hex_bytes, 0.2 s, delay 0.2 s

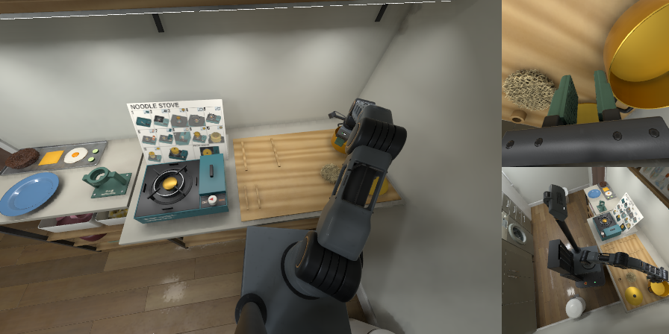R 442 605 572, 1 100 2, 70 -2 71, 24. Base. Camera 715, 0 82 57, 100 0 0

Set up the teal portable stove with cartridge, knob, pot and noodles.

7F382380A800800800BF0800800800
